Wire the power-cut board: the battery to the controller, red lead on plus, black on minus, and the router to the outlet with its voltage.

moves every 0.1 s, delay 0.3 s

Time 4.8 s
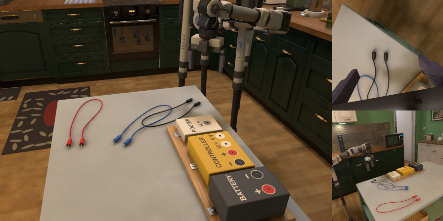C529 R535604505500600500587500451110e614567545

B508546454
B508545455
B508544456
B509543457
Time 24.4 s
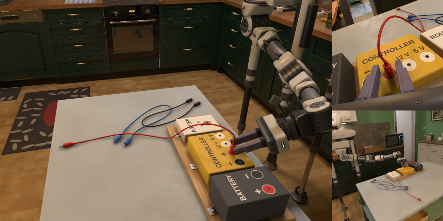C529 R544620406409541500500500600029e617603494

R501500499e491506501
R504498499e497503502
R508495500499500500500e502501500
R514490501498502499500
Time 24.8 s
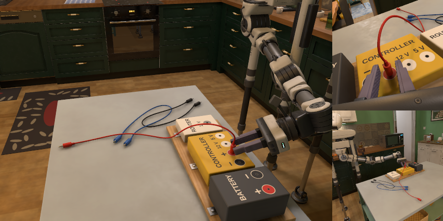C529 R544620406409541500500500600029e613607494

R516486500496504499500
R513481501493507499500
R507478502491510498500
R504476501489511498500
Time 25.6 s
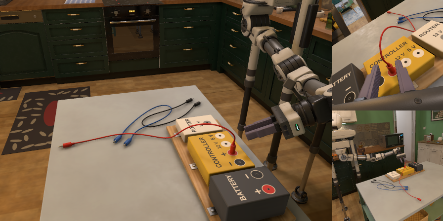C529 R552606406411545508518518597029e613593490

R504480502490510498500
R503485503493507499500e482463499
R502491503496504499500e490479499
Re497493500
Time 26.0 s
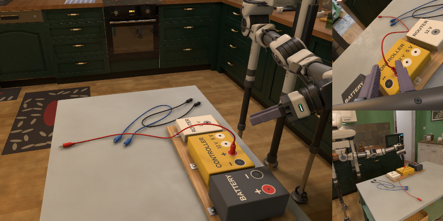C529 R554596407415550515535532588029e605575488

hold
R500501500500500500500
hold
B501501500
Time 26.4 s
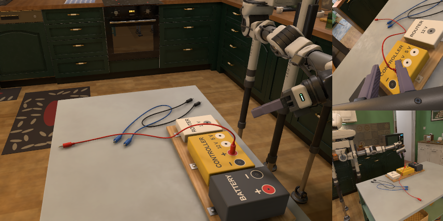C529 R554594408416551517538535586029e603570488

B503505503
B508512507
B513520511
B517527514
B520533517
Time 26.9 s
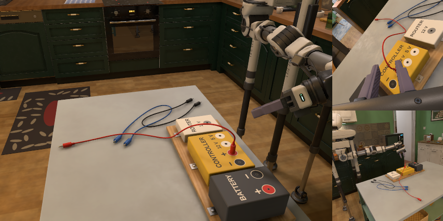C529 R555594406416551516538535586029e603570485

B522537520
B524539522
B524539522
B524539521
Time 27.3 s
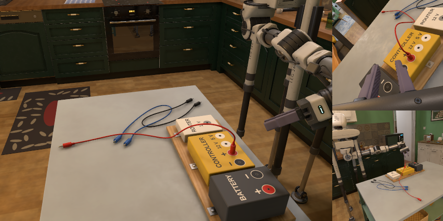C529 R560594387415551512534535587029e605570467

B523537520
B520533518
B517527515
B513521512
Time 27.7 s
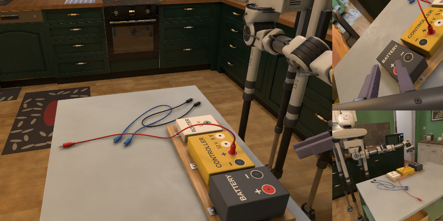C529 R570594359414551506527535590029e608570445

B509514508
B504506503
hold
hold
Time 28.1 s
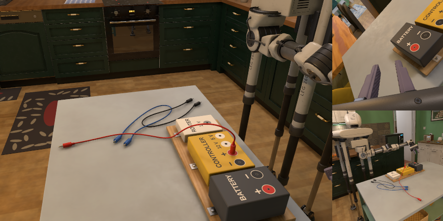C529 R575594345414551503524535591029e611570432

hold
hold
hold
hold
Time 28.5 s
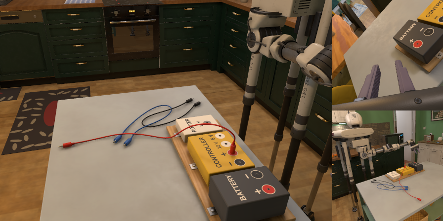C529 R575594345414551503524535591029e611570432

R496501502499501500500e512515501
R489502506497503499500
R478505514493507498500
R467505522490511498500e515540507
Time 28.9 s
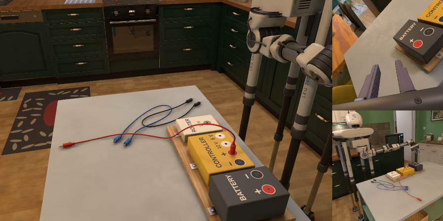C529 R575594345414551503525535590029e612573432

R460507526488513497500
R458507526488514497500
R458507526488514497500
R457507526487514497500
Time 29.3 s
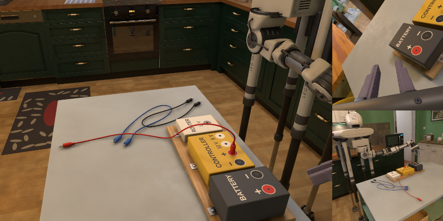C529 R562596353417556508538546580029e620589435

R457508526487514497500
R458507526488514497500
R458507526488514497500
R458507526487514497500
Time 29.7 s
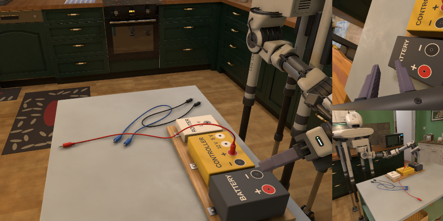C529 R543600364422562513556557561029e617597436

R458508526487514497500
R458507525488514496497
R458507525488514496500
R458507525487513497500
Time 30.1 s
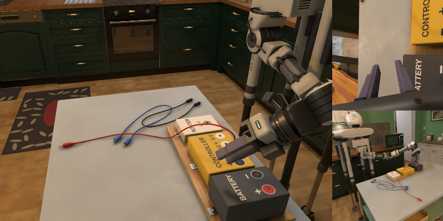C529 R525603376429568517569563536029e612600435

R458508525487513497500
R458508524488514497500
R458507524488514497500
R458507525488514497500
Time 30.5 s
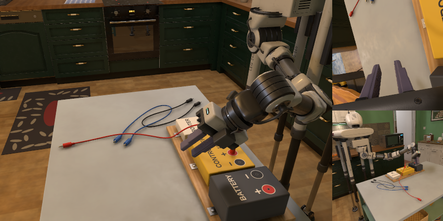C529 R507606386436575517577563509026e604600434

R458507525487513497500
R458507524487513497500e470495499
R458508524487514497500e468494500
R458508524487514497500e467492501
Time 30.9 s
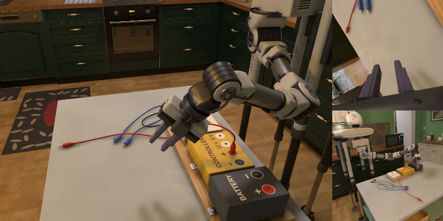C529 R489609397443581515579559481026e593597433

R458507524487513497500
R458506524488513497500
R458507524488514496500
R458507523487514496500
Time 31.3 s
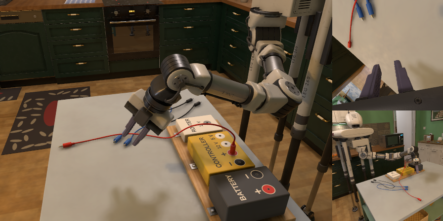C529 R468613409451587509574547452026e579594433

R458507524487513497500
R458506524487513497500
R457507524487514497500
R457507523487514497500
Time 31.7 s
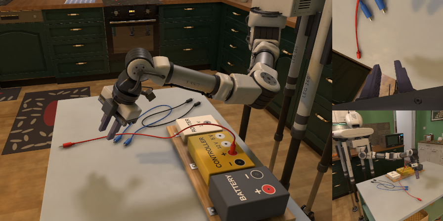C529 R450616419457590502564532430026e563588436

R458507523487513497500
R460507522488513497500
R468512517489513498500
R478518512490511498500
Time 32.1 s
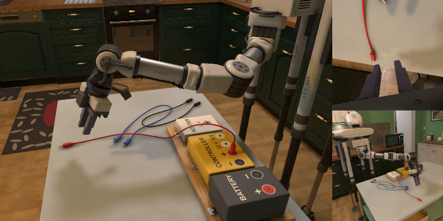C529 R434619428461592494551516415026e545583444

R489517505492507498500
R497511502496504499500e497507503
R500505500
hold
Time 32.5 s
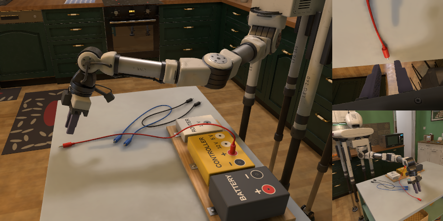C529 R423625433463592487537501407026e535582451

R500500500
hold
R500501499
R498504499
R497509500499498500500
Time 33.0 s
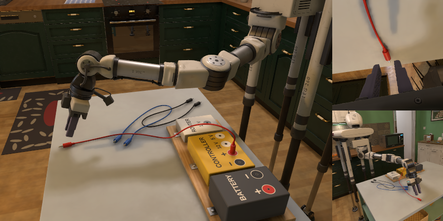C529 R424626433463592486536501407026e535583451

R495515499499497500500
R495519499500497500500
R496519499
R498515500500499501500
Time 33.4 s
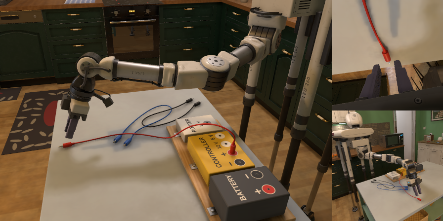C529 R422630433463592485538500407026e534585452

R500510500
R500506500
hold
hold
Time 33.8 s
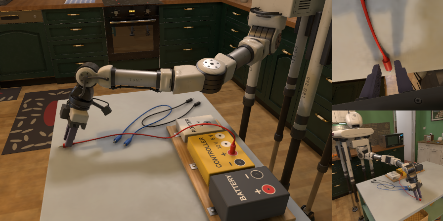C529 R421636433463591484540500408026e533588453

R501500500500500499474
hold
R500500500500500500500
hold
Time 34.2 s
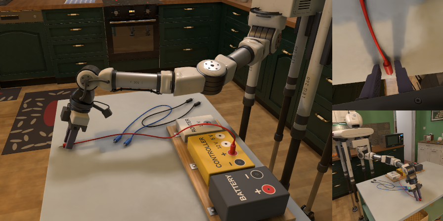C529 R421637433463591484540500408026e533588454

hold
hold
hold
R500497500
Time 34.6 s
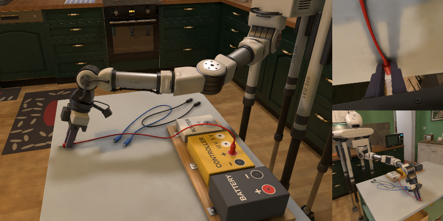C529 R421637433463592484540500408013e533588454

R500492500
R500485500501499500500
R500480500503497500500
R500478501506494501500
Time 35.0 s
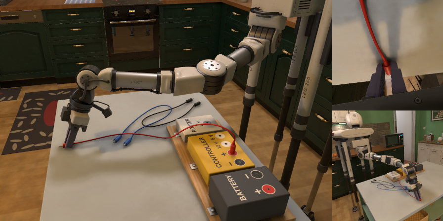C529 R421637433463592484540500408013e533587453

R500478502508492501500
R500478502510491500500
R500478501510491500500
R500484501508493501500
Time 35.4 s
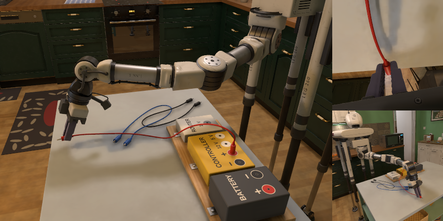C529 R421628433463592487545506411013e532583454

R500489500505495501500
R500495500
hold
hold
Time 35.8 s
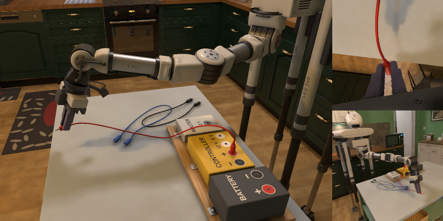C529 R421620434463593495555518418013e531579455

hold
R502495499501498500500
R506488498503497500500
R512474495507494500500
R517462492510490501500
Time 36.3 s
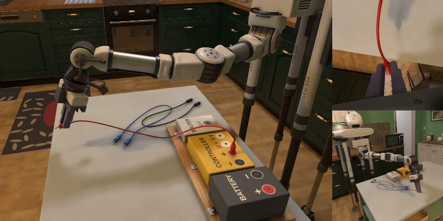C529 R421619434464593496556518419013e531579455

R520454492512489501500
R522452491513488501500e511485491
R521451491513488501500
R521452490513488500500
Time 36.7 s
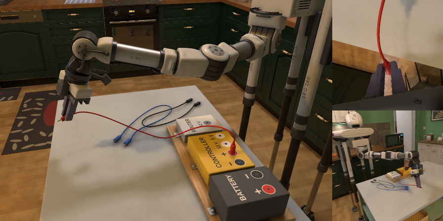C529 R428604431462593503566529431013e535573451

R522452490513488500500
R524455490512488501500
R530467486512488501500
R537480483513488501500
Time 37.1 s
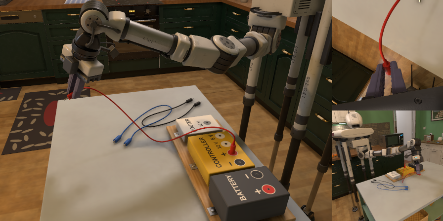C529 R437583427460591514577542451013e539564448

R543491479513488501500
R547497478513488501500
R548499477513488501500
R547500477513489501500
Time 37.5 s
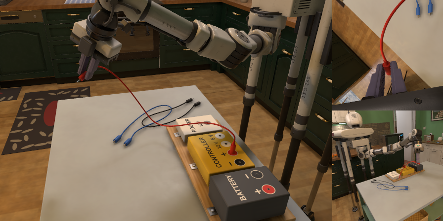C529 R453573420455586523583550474012e552564441

R547500477513489500500
R547499476513488500500
R548499476513488501500
R548499476513488501500
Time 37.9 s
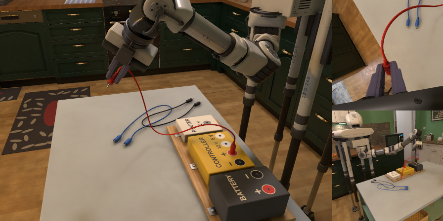C529 R471572411449581529584554496012e569572433

R547499477513488501500
R547499477513488501500e534506496
R547499476512488500500e533503498
R547499476512488500500e531504500
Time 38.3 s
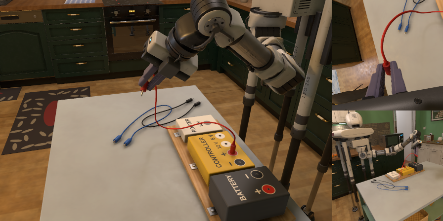C529 R491572400443574534582553522012e585578430

R547499476513489501500e531500501
R547498475513489501500e532495503
R547498475512488501500
R546502476512488501500
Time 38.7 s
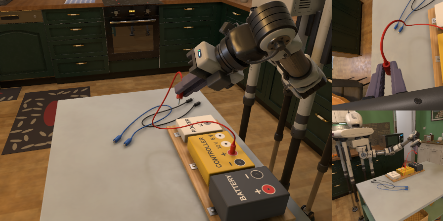C529 R514571389434566537574546549012e599579430

R542511478513488501500
R538520480513488501500
R533530482513488501500
R530538483512488500500
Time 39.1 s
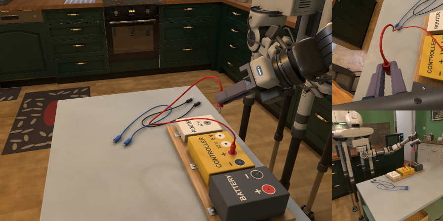C529 R532572380428559536564538566012e610580432

R528542484512488500500
R527542485513488501500
R523540487513488501500
R518536489512488501500
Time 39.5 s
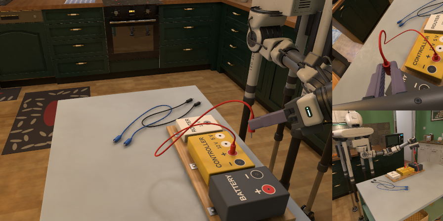C529 R546585372421551533550524583012e617589435

R511530493510489501500
R504525497509491500500
R500517499507494500500
R499509500504496500500
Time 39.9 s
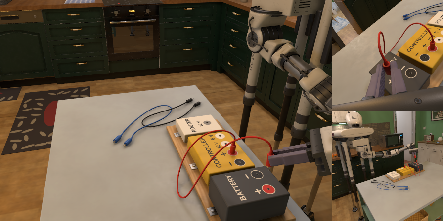C529 R555602367414544527534508594012e622599438

R500503500
R500501500
hold
hold
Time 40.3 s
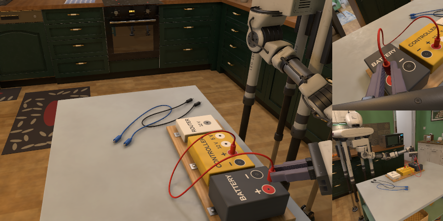C529 R556608367412542524526500597012e623603440

R500502500501500501500
R501504500501500502500
R501506500501500503500
R501507500
R500507500500500501500
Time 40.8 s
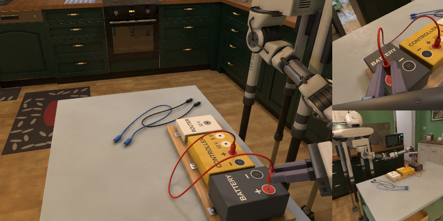C529 R556610366411540524526500597012e623604440

R500506500
R500504500
R500504500
R500509500500500499500
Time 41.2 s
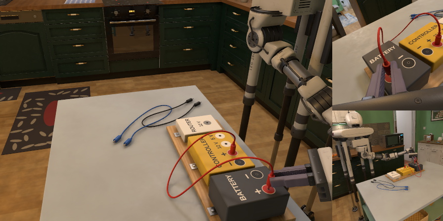C529 R556612366411538524526500597012e622605441

R500514500499500498500
R500516500499500497500
R500517500500500496500
R500515500500500496500
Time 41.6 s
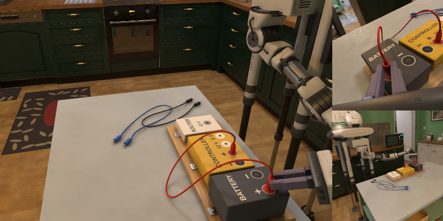C529 R556614366411539524526501597012e622606441

R500514500
R500509500501500497500
R500504500501500499500
R500501500
R500499500501500500500
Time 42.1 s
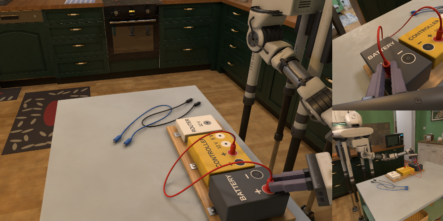C529 R556615366411539523526501597012e622607441

hold
hold
hold
hold
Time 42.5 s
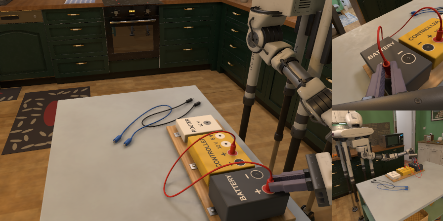C529 R556615366411538524526500597012e622607441

R500499500500500500516
hold
hold
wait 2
R500500500
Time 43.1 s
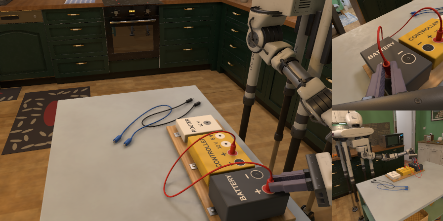C529 R556615366411539524526500597026e622607441

R502499500
R505498499
R510493497500500499500
R516485495500499497500
R517474496500498494500
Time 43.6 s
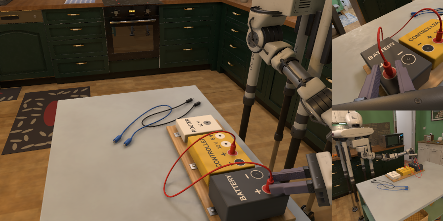C529 R557614366411539524526500597028e623606441

R513463499501497491500
R505458508501496488500
R496461519501496486500
R489467528501496486500
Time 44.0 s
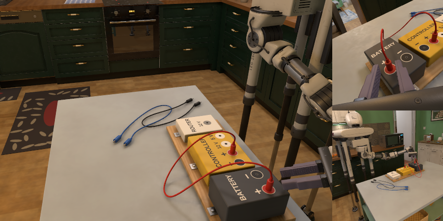C529 R563606365413544522524498597028e626598440

R484473535501496487500
R481482540501495487500
R479491544501495487500
R478498546502496487497
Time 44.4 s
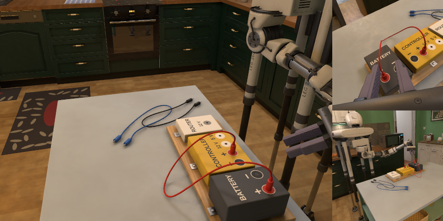C529 R560590374422560518517493598028e633593442

R477501547502496487500
R477502547502496487500
R478503547502496486500
R478502548502496486500
